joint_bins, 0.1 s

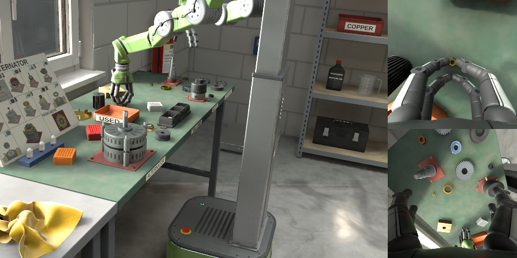R joints 34 -28 86 52 125 142 -61, 397 -413 241, 0 0 -100, -87 49 0, 126, tips 19 -83 141, 18 82 142, -18 83 142, -18 -83 141. L joints -23 19 35 16 24 -83 101, 530 2 14, 0 0 -100, -59 -80 0, 9, tips 19 12 146, 18 -12 146, -18 -6 146, -18 6 146. Torso joints 784. Base. Camera -297 1672 614, 26 -90 -36, -95 -30 8

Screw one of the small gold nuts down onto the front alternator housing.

128 128 128 128 128 128 128 255 128 128 128 128 128 128 128 128 128 128 128 128 128 126 130 128 129 127 129 0 128 128 128 128 128 128 128 128 128 128 128 128 128 128 128 128
